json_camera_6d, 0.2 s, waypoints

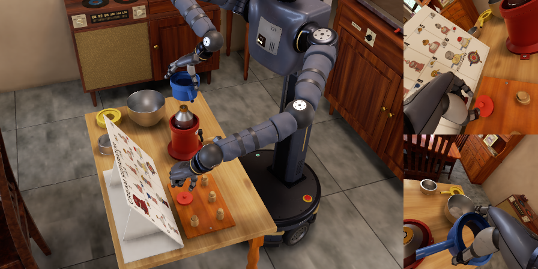R -63 -199 1745, -2 78 63, -89 -30 34, 96, tips 23 -4 125, 24 127 113, 3 119 117, -17 116 113, -30 123 86. L -59 174 1544, 1 75 66, 91 27 -32, 16, tips 15 -25 125, 15 -68 125, 6 -43 74, -10 -40 66, -22 -39 59. Base. Camera 1228, 0 -75 -66
{"right": {"position": [-0.063, -0.199, 1.745], "rotation": [-0.452, 0.552, -0.700, -0.892, -0.296, 0.342], "gripper": 0.096, "thumb": [0.023, -0.004, 0.125], "index": [0.024, 0.127, 0.113], "middle": [0.003, 0.119, 0.117], "ring": [-0.017, 0.116, 0.113], "little": [-0.030, 0.123, 0.086]}, "left": {"position": [-0.059, 0.174, 1.544], "rotation": [0.418, -0.603, 0.679, 0.908, 0.269, -0.321], "gripper": 0.016, "thumb": [0.015, -0.025, 0.125], "index": [0.015, -0.068, 0.125], "middle": [0.006, -0.043, 0.074], "ring": [-0.010, -0.040, 0.066], "little": [-0.022, -0.039, 0.059]}, "base": [0.000, 0.000, 0.000]}

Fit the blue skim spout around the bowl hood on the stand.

{"right": {"position": [-0.063, -0.197, 1.688], "rotation": [-0.452, 0.539, -0.711, -0.892, -0.294, 0.344], "gripper": 0.096, "thumb": [0.021, 0.012, 0.128], "index": [0.025, 0.131, 0.109], "middle": [0.003, 0.110, 0.120], "ring": [-0.015, 0.108, 0.116], "little": [-0.030, 0.123, 0.087]}, "left": {"position": [-0.058, 0.174, 1.544], "rotation": [0.418, -0.603, 0.679, 0.908, 0.269, -0.320], "gripper": 0.013, "thumb": [0.015, -0.026, 0.125], "index": [0.015, -0.066, 0.125], "middle": [0.006, -0.044, 0.074], "ring": [-0.010, -0.040, 0.065], "little": [-0.021, -0.039, 0.059]}, "base": [0.000, 0.000, 0.000]}
